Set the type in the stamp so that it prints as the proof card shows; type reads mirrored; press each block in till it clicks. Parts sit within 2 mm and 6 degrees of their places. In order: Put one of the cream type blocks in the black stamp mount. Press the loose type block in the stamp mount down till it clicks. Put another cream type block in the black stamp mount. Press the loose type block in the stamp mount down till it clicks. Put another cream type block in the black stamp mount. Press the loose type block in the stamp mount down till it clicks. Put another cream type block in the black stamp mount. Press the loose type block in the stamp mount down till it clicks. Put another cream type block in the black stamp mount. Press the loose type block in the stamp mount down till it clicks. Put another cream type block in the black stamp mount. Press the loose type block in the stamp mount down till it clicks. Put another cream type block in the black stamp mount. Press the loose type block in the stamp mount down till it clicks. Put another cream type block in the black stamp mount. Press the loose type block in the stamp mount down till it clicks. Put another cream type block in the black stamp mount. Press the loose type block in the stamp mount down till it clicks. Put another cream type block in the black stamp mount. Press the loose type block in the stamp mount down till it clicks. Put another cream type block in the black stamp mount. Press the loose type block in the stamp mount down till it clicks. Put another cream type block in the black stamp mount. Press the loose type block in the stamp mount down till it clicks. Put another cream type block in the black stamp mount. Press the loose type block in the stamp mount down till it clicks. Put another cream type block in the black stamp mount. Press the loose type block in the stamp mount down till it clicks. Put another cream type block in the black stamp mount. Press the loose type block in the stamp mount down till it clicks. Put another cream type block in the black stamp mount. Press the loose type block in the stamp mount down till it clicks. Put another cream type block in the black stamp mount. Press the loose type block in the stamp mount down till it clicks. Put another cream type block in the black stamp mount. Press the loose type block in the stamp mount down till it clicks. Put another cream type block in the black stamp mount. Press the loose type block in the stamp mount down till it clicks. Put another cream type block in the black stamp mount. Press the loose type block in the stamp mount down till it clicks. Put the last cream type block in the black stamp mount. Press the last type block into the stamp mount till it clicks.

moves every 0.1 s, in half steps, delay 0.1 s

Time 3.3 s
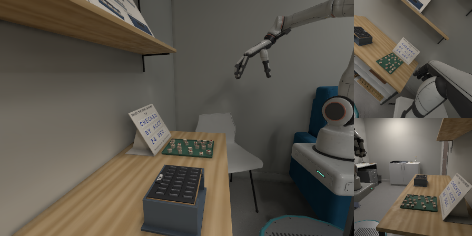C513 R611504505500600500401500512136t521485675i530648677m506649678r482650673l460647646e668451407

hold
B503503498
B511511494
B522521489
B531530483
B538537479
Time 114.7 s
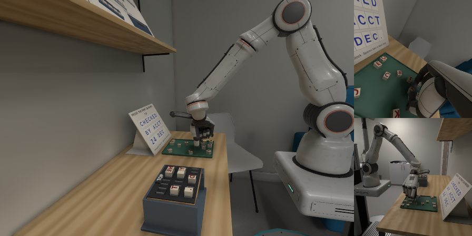C513 R527589465502600506531493595004t524548655i525584657m509563592r486559583l469558575e593458404

R493440467500490500500r500501497l500501498
R488432439500480500500
R481434414500468500500m500501499r500502498l500501499
R479444400500458500500
R475452393498452501500
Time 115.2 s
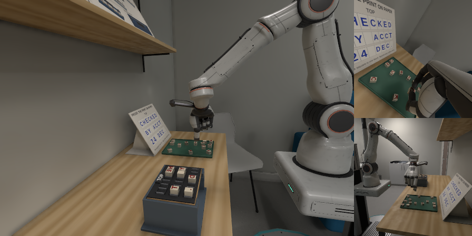C513 R522573447500600508508492599004t524548655i525584657m509564589r486561579l469559572e608453396

R474462389498450499500
R474470387498450499500
R474476387496450499500
R474478387496450501500
R473482385496450501500
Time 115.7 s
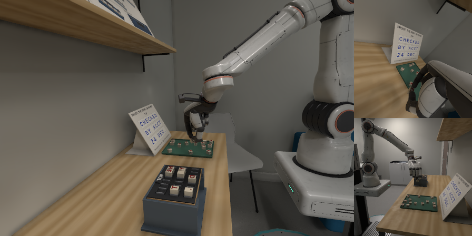C513 R515564417498600508463492592004t524548655i525584657m509564589r486561579l469559572e621451393

R473486383496450499500
R471490384496448499500
R471492384496450501500
R471494384496450501500
R470498382494448502500
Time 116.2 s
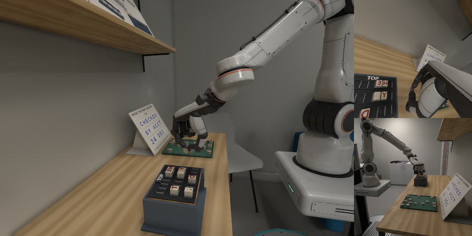C513 R506562385495600507425492566004t524548655i525584657m509564589r486561579l469559572e623450392

R470502382494448502500
R473504391496452501500
R477506409496458501500
R483510430494466502500
R489512451496476501500
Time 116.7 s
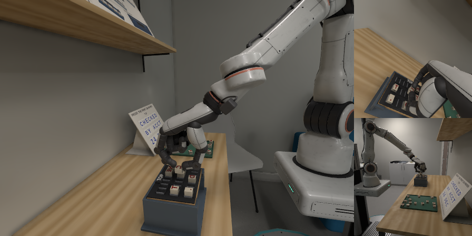C513 R499563358494600504405493530004t524548655i525584657m509564589r486561579l469559572e618451389

R494510471496486501500
R497506488
R499504498
R501502502
hold
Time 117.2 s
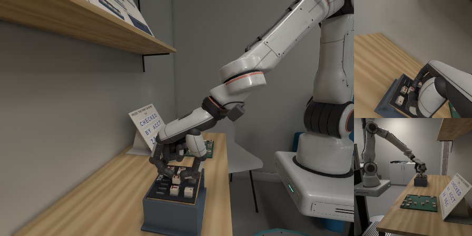C513 R498565354494600502403493524004t524548655i525584657m509564589r486561579l469559572e616451388

hold
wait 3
R501498504
hold
hold
hold
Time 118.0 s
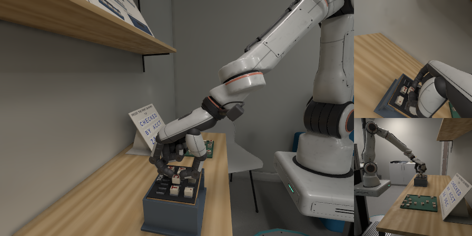C513 R498565354493600502403493524004t524548655i525584657m509564589r486561579l469559572e616451388

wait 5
R501504504496502499500
R499508504493502498500
R499512504495502497500
R501512504498500499500
R503510503
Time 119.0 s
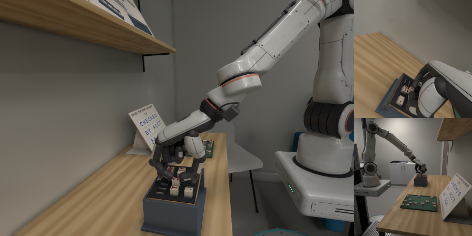C513 R498568355495600498403496526004t524548655i525584657m509564589r486561579l469559572e615452388

R502506501
hold
hold
hold
R501500502
R501502502
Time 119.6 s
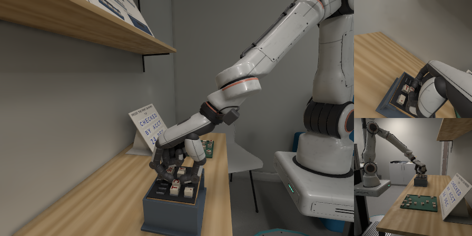C513 R498569354495600498403496526004t524548655i525584657m509564589r486561579l469559572e614452387

R501504502
R501506502
R501506502
hold
R502504501
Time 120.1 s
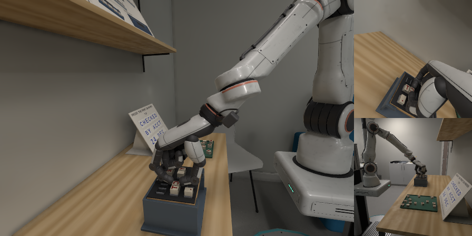C513 R498570354495600498403495525004t524548655i525584657m509564589r486561579l469559572e613452387

hold
hold
R502500501t501504498i501496498
Rt500501500i500499500
R501498502t500499500i500501500
R501494502t500498500i500502500
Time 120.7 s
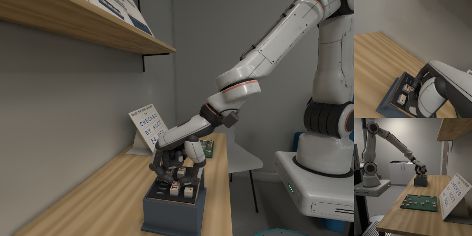C513 R498570354495600498403496525005t525548655i525584657m509564589r486561579l469559572e614452387

R502488501504500501500
R504482499507502502500t500504500i500496500m499497516r500496515l502496512
R503486497t500506500i500495500
Ri501495500l501498509
Rt500504500i501494500m500501503r500500502
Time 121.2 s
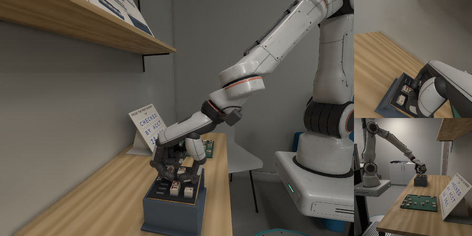C513 R498568354494600501404494526000t525552655i526581657m509561604r486557594l470555584e615452387

Rt500503500i501494500
R501500502t500503500i500494500
R501502502t500504500
R501504502t500504500i500498499
R502508501t500500499
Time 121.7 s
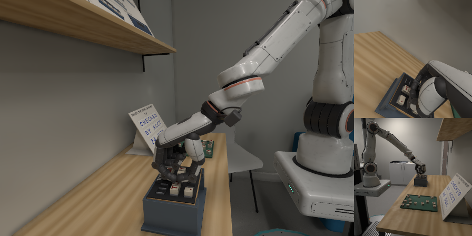C513 R498568354494600501404494526000t525557655i526575658m509562605r486557594l470555585e614452387

R502512501t500502498i501497498m500500498r500500498l500500498
R502518501m500500496r500500496l500500497
R503522503t501504498i501495498m500500495r500500496l501500496
R505524503t501507498i501493497m500500495r500500496l501501496
R505524503m500500496r500500496l501501496
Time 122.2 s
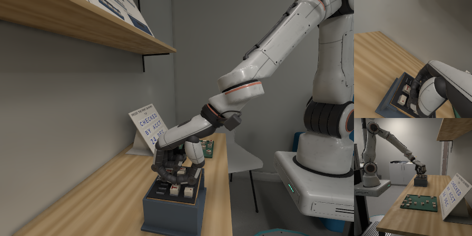C513 R498570354493600501404493526000t525557653i527573655m509562600r486557589l470556580e613452386

Rm500500496r500501496l501501497
Rm500500496r500501496l500501497
Rm500500496r500501496l500501497
R505520503m500500496r499501496l500501497
R505510503m500501496r499501497l500501497
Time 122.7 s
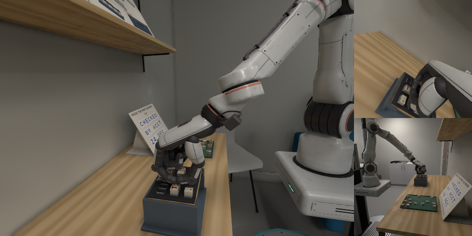C513 R498570354493600501404493526000t524557653i527573655m509562593r486558582l470558575e613452387

R505498503
R504492507m500502498r500502498l500501499
R504488515l500501499
R505484534t501506497m500501499r500502499
R507482556501502502500
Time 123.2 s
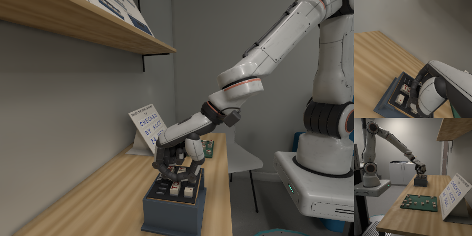C513 R498568358494600501404494526000t524557654i527573656m509564589r486560580l469559572e616451388

R511486588501510502500t500502498i500498498m500500503r500500502l501499502
R516488612500516500500t500493501i499508500m500499505r500499505l501498505
R516492622500522500500t500488502i498514500m499498513r500499508l502496508
R517496626502528499500t500489501i498513501m500499507r500498506l501497509
R517500626502530499500m500500503r500499503
